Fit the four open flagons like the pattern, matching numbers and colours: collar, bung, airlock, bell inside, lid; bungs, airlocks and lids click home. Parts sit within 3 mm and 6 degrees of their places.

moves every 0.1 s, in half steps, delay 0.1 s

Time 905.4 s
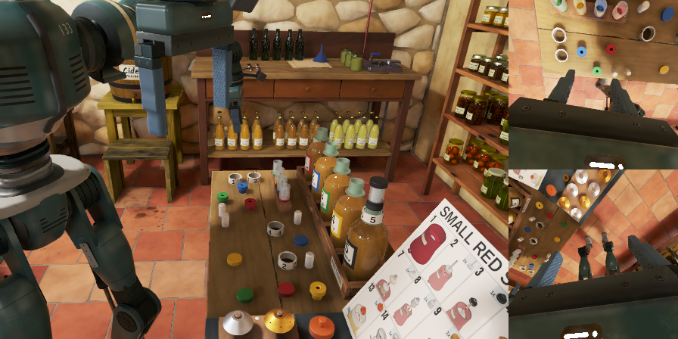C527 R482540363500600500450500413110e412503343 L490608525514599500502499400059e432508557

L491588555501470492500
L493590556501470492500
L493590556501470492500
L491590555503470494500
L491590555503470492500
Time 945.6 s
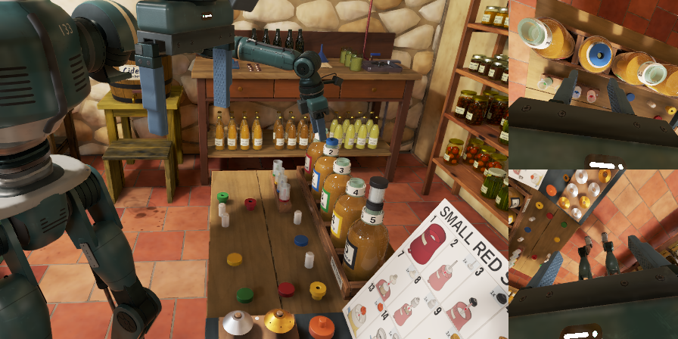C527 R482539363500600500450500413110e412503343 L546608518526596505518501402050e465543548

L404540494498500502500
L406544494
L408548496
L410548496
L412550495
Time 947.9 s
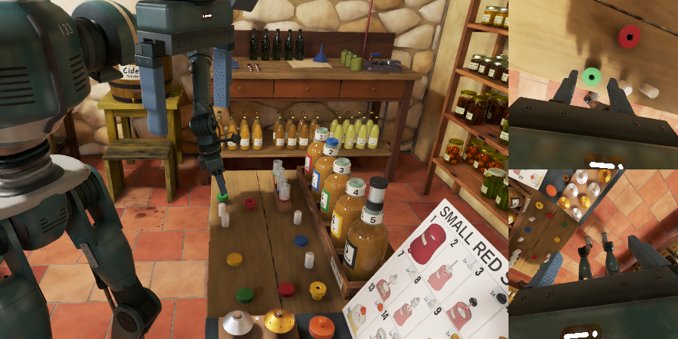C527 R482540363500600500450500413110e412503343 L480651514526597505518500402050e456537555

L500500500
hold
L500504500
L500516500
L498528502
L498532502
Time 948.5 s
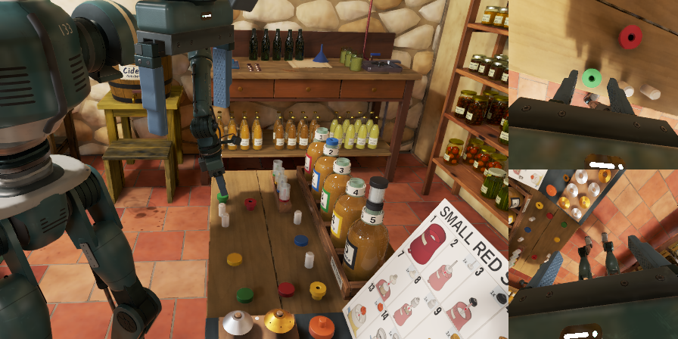C527 R482540363500600500450500413110e412503343 L480654514526597505518500402050e457540554

L500530502
L498522500
L498512500
hold
hold
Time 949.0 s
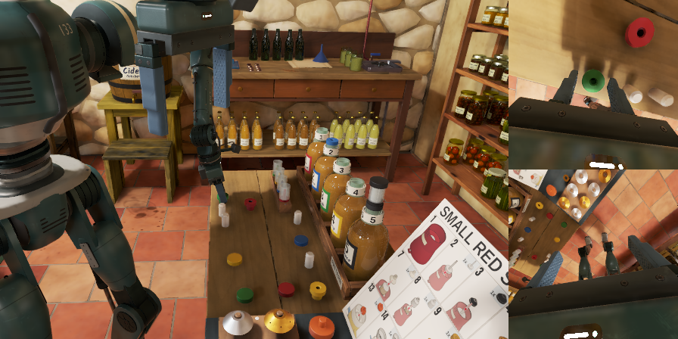C527 R482540363500600500450500413110e412503343 L480659515526597505519500402050e459543553

L500500500500500500483
hold
hold
hold
L502496500500500500490
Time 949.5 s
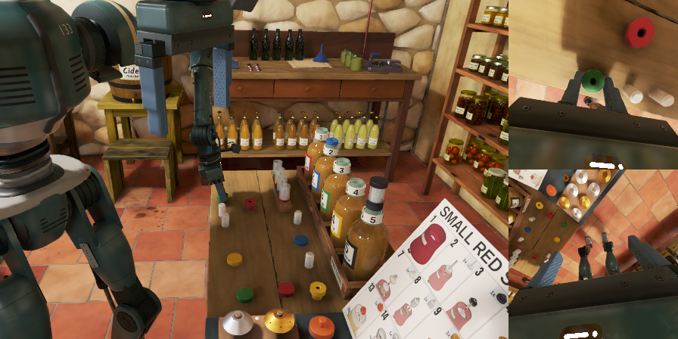C527 R482540363500600500450500413110e412503343 L480659515526597505519500402036e459543553

L508482501
L516466500
L539450497
L561436494500502500500
L572432489500504500500
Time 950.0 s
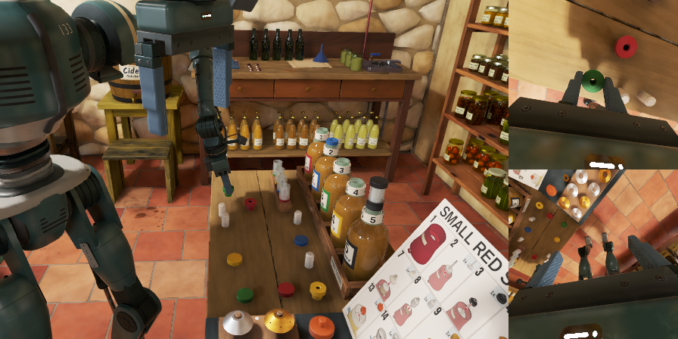C527 R482540363500600500450500413110e412503343 L488649514526597505518500402035e456536555

L574434485500504500500
L575436481500504498500
L575438479500504498500
L576438475500504500500
L576440475500504500500
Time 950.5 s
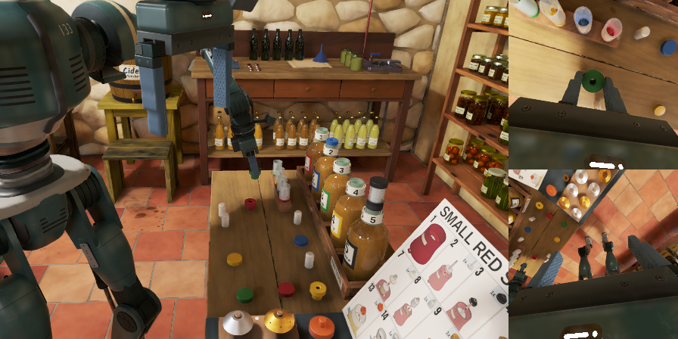C527 R482540363500600500450500413110e412503343 L508630509526597503514500401035e455534555

L576442475502504500500
L578442474500504500500
L580444472500504498500
L580446472500504498500
L580448472
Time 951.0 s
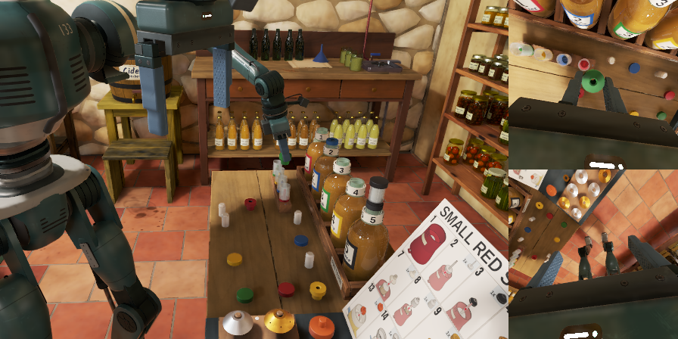C527 R482540363500600500450500413110e412503343 L530614501526597502510500400035e463542550

L582450472500504500500e548526460
L584454471502504498500
L587458469502504498500
L589472467
L587482469500504498500
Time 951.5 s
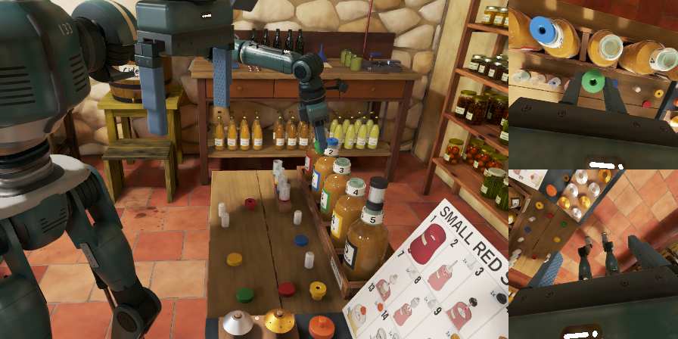C527 R482540363500600500450500413110e412503343 L553603493525597502506500400035e478549535

L568498476
L542510487
L521510495
hold
hold
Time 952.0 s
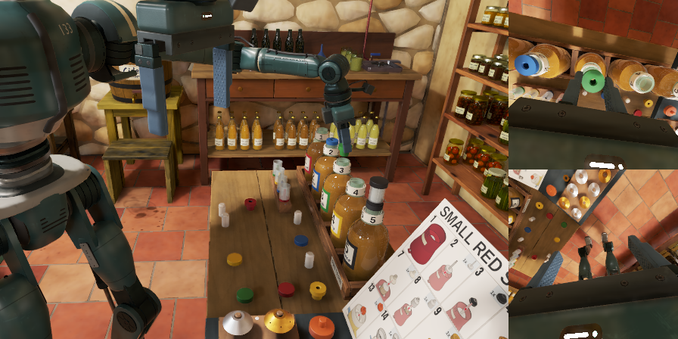C527 R482540363500600500450500413110e412503343 L564603489526596501505500400035e484552525

hold
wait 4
L498510502
L498518502
L500522502
L500520500
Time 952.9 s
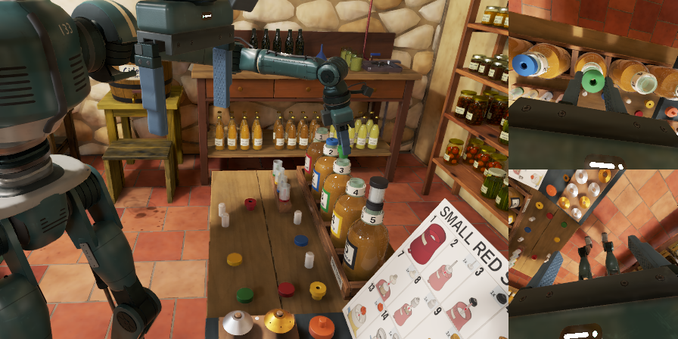C527 R482540363500600500450500413110e412503343 L564606489526596501505500400035e483553525

L500522500
L500522500
L500520500
L500520500
L498524502500500502500
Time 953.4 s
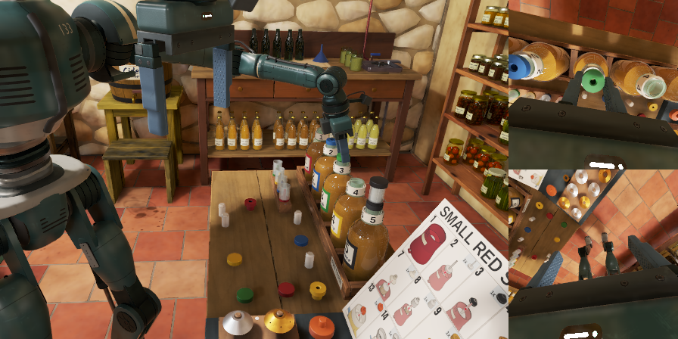C527 R482540363500600500450500413110e412503343 L564611489527596501505500400035e483555525

L498536502501500504500
L498548504501500506500
L496558503501502508500
L495560505
hold
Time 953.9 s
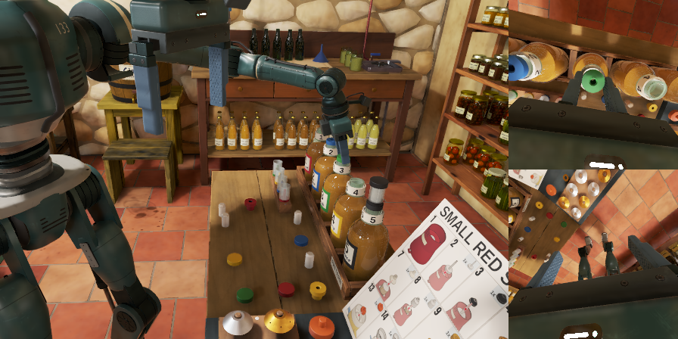C527 R481539363501600500450500413110e412503343 L564612489527596500505499400035e483555524

hold
L498532504503500506500
L498510502503500504508
L498502500502500502500
L498500500502500502512
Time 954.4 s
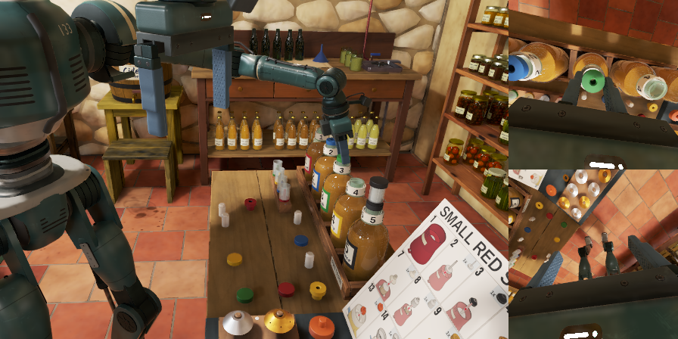C527 R482540363500600500450500414110e412503343 L564612489527596501505499400035e483555525

hold
hold
hold
L500496500
L496476499
L491458493500502500500
